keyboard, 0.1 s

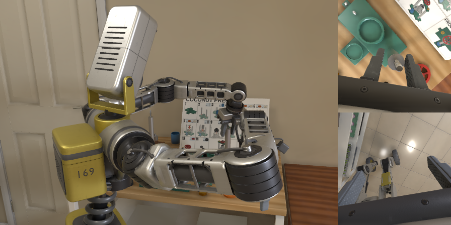R 205 505 837, 0 100 0, 37 0 -93, 110. L 229 531 1381, -13 93 35, 94 0 35, 36. Base. Camera 720, -1 30 95, 100 3 0

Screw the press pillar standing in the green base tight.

L> r1 k1
